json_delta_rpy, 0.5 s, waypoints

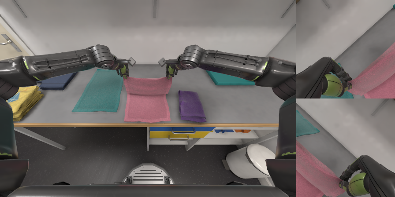R 581 -121 1003, 16 3 -99, 97 15 16, 0, tips 16 38 125, 22 52 126, 9 52 126, -13 47 122, -27 49 109. L 581 129 1005, 16 -3 -99, -98 15 -17, 0, tips 16 -38 125, 22 -53 126, 6 -53 127, -12 -47 122, -28 -48 109. Base. Head 0 49. Camera 100 0 1351, 66 0 -75, 0 -100 0

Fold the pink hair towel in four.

{"right": {"position": {"x": 0.6, "y": -0.1, "z": -0.6}, "rotation": {"roll": 0.0, "pitch": 0.1, "yaw": 0.0}, "thumb": {"thumb_x": 5.3, "thumb_y": 45.8, "thumb_z": -28.3}, "index": {"index_x": -3.8, "index_y": -26.4, "index_z": -14.2}, "middle": {"middle_x": -4.1, "middle_y": -14.0, "middle_z": -7.8}, "ring": {"ring_x": 0.0, "ring_y": 0.7, "ring_z": 0.0}, "little": {"little_x": -0.4, "little_y": 0.5, "little_z": -0.1}}, "left": {"position": {"x": 1.5, "y": -0.2, "z": -1.3}, "rotation": {"roll": 0.0, "pitch": 0.2, "yaw": 0.4}, "thumb": {"thumb_x": 6.0, "thumb_y": -47.0, "thumb_z": -29.6}, "index": {"index_x": -4.8, "index_y": 28.4, "index_z": -15.1}, "middle": {"middle_x": -0.9, "middle_y": 15.3, "middle_z": -8.6}, "ring": {"ring_x": 0.0, "ring_y": -0.3, "ring_z": 0.0}, "little": {"little_x": 0.0, "little_y": -0.7, "little_z": 0.0}}, "base": {"forward": -0.3, "left": -0.1, "turn_left": 0.0}, "head": {"pan": 0.1, "tilt": 0.0}}
